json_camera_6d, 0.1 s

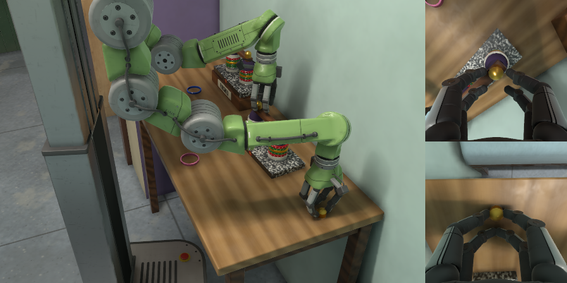R 285 175 1133, 2 82 58, -92 23 -30, 18, tips 18 -16 147, 18 18 147, -18 5 142, -18 -6 143. L 160 -118 1325, 1 82 58, 36 -54 76, 33, tips 18 24 146, 18 -24 147, -18 -24 147, -18 24 146. Base. Camera 1617, -2 -82 -58
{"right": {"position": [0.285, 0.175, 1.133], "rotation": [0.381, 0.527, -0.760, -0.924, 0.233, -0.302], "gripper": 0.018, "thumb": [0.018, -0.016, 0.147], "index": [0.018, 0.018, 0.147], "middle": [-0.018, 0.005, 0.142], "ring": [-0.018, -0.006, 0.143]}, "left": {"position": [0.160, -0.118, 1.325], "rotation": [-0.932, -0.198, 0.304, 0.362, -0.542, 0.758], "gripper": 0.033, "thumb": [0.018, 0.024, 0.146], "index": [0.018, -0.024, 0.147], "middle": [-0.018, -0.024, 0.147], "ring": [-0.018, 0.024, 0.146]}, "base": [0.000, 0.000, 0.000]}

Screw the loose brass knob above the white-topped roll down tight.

{"right": {"position": [0.285, 0.175, 1.133], "rotation": [0.381, 0.527, -0.759, -0.924, 0.233, -0.302], "gripper": 0.003, "thumb": [0.018, 0.002, 0.139], "index": [0.018, -0.008, 0.135], "middle": [-0.018, -0.007, 0.136], "ring": [-0.018, 0.006, 0.137]}, "left": {"position": [0.161, -0.123, 1.331], "rotation": [-0.991, 0.089, -0.102, -0.135, -0.570, 0.811], "gripper": 0.033, "thumb": [0.018, 0.024, 0.146], "index": [0.018, -0.024, 0.147], "middle": [-0.018, -0.024, 0.147], "ring": [-0.018, 0.024, 0.147]}, "base": [0.000, 0.000, 0.000]}
